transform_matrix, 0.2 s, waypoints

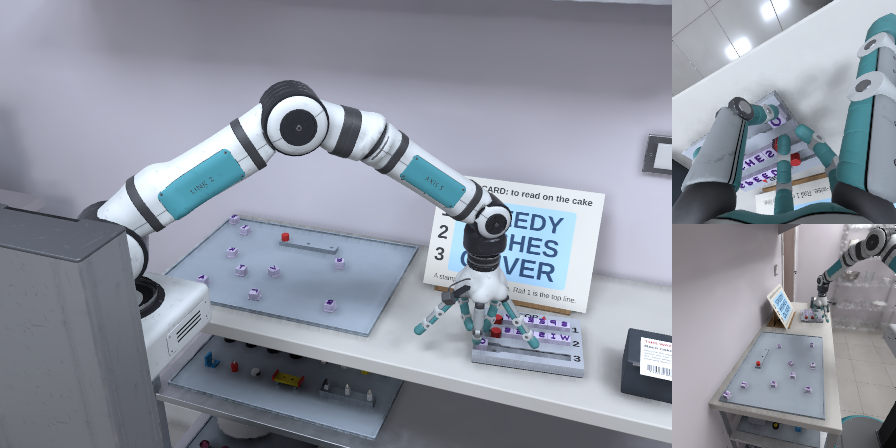R 432 -535 54, 0 0 -100, 99 17 0, 31, tips 0 -24 146, 111 -36 131, 14 19 146, -14 19 146, -106 -35 135. Base. Camera -716 -707 860, 83 34 -45, 37 -93 -2
matrix: -0.166 0.986 -0.002 0.432 0.986 0.166 -0.002 -0.535 -0.001 -0.003 -1.000 0.054; gripper: 0.031; thumb: 0.000 -0.024 0.146; index: 0.111 -0.036 0.131; middle: 0.014 0.019 0.146; ring: -0.014 0.019 0.146; little: -0.106 -0.035 0.135
base: 0.000 0.000 0.000

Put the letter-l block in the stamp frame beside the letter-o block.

matrix: -0.278 0.961 -0.003 0.434 0.961 0.278 -0.001 -0.488 0.000 -0.003 -1.000 0.062; index: 0.113 -0.037 0.129; middle: 0.013 0.018 0.146; ring: -0.014 0.019 0.147; little: -0.110 -0.036 0.132
base: 0.000 0.000 -0.001
